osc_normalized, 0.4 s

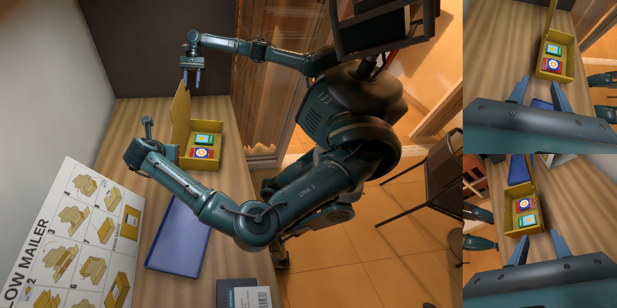R 605 -248 201, -8 71 -70, 100 9 -2, 44. L 567 168 210, 5 -71 -70, -100 -9 2, 44. Base. Camera 324 624 743, 5 -67 -74, -99 -15 6

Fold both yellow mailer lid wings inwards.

[-0.005, 0.153, -0.150, 0.000, 0.000, 0.000, 0.20, 0.022, -0.174, -0.184, 0.000, 0.000, 0.000, 0.19, 0.000, 0.000, 0.000]
